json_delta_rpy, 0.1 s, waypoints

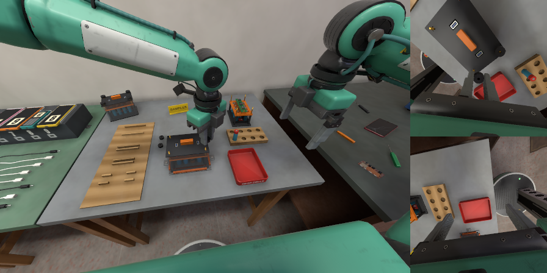R 372 -296 215, 0 0 -100, -100 0 0, 110. L 437 -63 144, 1 0 -100, 63 -78 1, 20. Base. Head -8 45. Camera 134 -13 458, 70 -10 -70, -14 -99 0

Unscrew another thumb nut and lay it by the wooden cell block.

{"right": {"position": {"x": 0.2, "y": -0.2, "z": -0.2}}, "left": {"position": {"x": 33.4, "y": -22.8, "z": -1.9}, "rotation": {"roll": 0.0, "pitch": 0.1, "yaw": -22.5}, "grip": 0.00}, "base": {"forward": 0.2, "left": 0.1, "turn_left": 0.0}, "head": {"pan": 0.2, "tilt": 0.0}}
